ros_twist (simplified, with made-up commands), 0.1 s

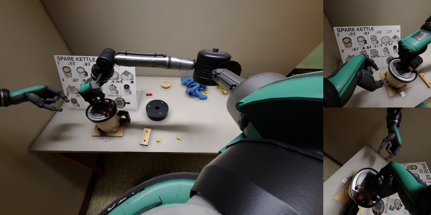R 516 13 181, 0 0 -100, 50 87 0, 10, tips 15 28 124, 16 61 126, 6 45 62, -10 43 56, -22 42 51. L 573 140 191, -36 -53 -77, -82 57 -1, 20, tips 15 -22 125, 15 -71 125, 6 -43 74, -10 -40 66, -21 -39 60. Base. Head -32 48. Camera 91 -42 567, 52 -35 -78, -53 -85 3

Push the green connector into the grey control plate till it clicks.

right_twist: {linear: {x: 0.000, y: 0.000, z: 0.000}, angular: {x: 0.00, y: 0.00, z: 0.00}}
right_gripper: {position: 0.011}
right_thumb: {thumb_x: 0.000, thumb_y: 0.000, thumb_z: 0.000}
right_index: {index_x: 0.000, index_y: 0.000, index_z: 0.000}
right_middle: {middle_x: 0.000, middle_y: 0.000, middle_z: 0.000}
right_ring: {ring_x: 0.000, ring_y: 0.000, ring_z: 0.000}
right_little: {little_x: 0.000, little_y: 0.000, little_z: 0.000}
left_twist: {linear: {x: 0.000, y: 0.000, z: 0.000}, angular: {x: 0.00, y: 0.00, z: 0.00}}
left_gripper: {position: 0.020}
left_thumb: {thumb_x: 0.000, thumb_y: 0.000, thumb_z: 0.000}
left_index: {index_x: 0.000, index_y: 0.000, index_z: 0.000}
left_middle: {middle_x: 0.000, middle_y: 0.000, middle_z: 0.000}
left_ring: {ring_x: 0.000, ring_y: 0.000, ring_z: 0.000}
left_little: {little_x: 0.000, little_y: 0.000, little_z: 0.000}
cmd_vel: {linear: {x: 0.000, y: 0.000}, angular: {z: 0.00}}
head: {pan: 0.00, tilt: 0.00}
